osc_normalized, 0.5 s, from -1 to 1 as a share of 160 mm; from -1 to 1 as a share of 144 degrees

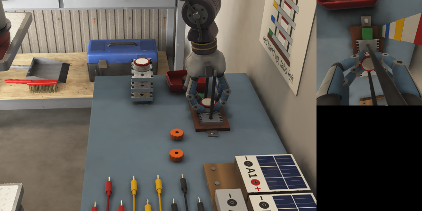R 828 -188 881, 13 0 -99, 99 0 13, 19, tips 19 -18 146, 18 17 146, -18 18 146, -18 -19 146. Camera 630 -1082 1455, 7 84 -54, 100 -7 1

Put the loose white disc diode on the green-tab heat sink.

[0.000, -0.001, -0.006, 0.000, 0.000, 0.000, 0.65, 0.002, -0.117, 0.042, -0.006, 0.151, 0.063, -0.006, 0.145, 0.057, -0.006, -0.157, 0.062]
